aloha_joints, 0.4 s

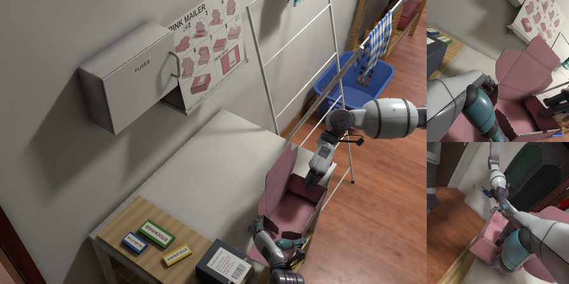R joints 39 51 -45 101 100 -59 -78, 549 -171 839, 11 24 -96, -12 97 23, 11, tips 21 32 153, 24 73 156, 9 54 91. L joints 25 47 -52 107 24 -8 90, 548 39 817, 6 -90 -42, -100 -8 2, 119, tips 22 24 146, 30 -136 150, 6 -136 151. Torso joints 543. Base. Camera 249 825 2094, 41 -55 -73, -80 -60 0
[0.430, 0.816, -0.906, 1.864, 0.417, -0.138, 1.569, 1.00, 0.022, 0.024, 0.146, 0.030, -0.136, 0.150, 0.006, -0.136, 0.151, 0.675, 0.895, -0.780, 1.771, 1.741, -1.037, -1.354, 0.09, 0.021, 0.032, 0.153, 0.024, 0.073, 0.156, 0.009, 0.054, 0.091, 0.543, 0.000, 0.000, 0.000]

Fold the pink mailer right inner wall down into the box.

[0.430, 0.816, -0.907, 1.864, 0.417, -0.137, 1.569, 1.00, 0.021, 0.022, 0.148, 0.030, -0.136, 0.150, 0.006, -0.136, 0.151, 0.706, 0.903, -0.830, 1.795, 1.657, -1.014, -1.278, 0.07, 0.021, 0.038, 0.153, 0.023, 0.080, 0.154, 0.009, 0.054, 0.093, 0.543, 0.000, 0.000, 0.000]
